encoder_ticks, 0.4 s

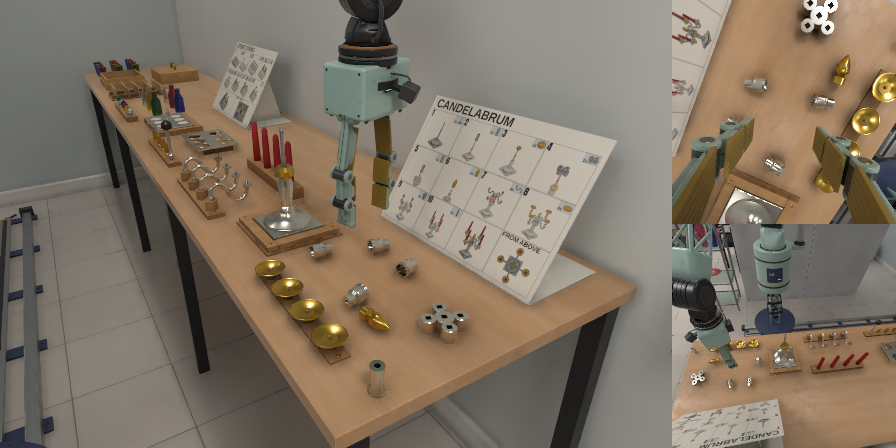R joints 19 53 92 1 36 51, 837 -268 153, -1 2 -100, -95 -32 0, 83. Torso joints 220. Base. Camera 412 -921 507, 44 78 -45, 87 -50 -2
2261,2647,3091,2064,2462,2631,83,220,0,0,2048

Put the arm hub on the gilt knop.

2329,2709,2987,2044,2498,2563,83,220,0,0,2048
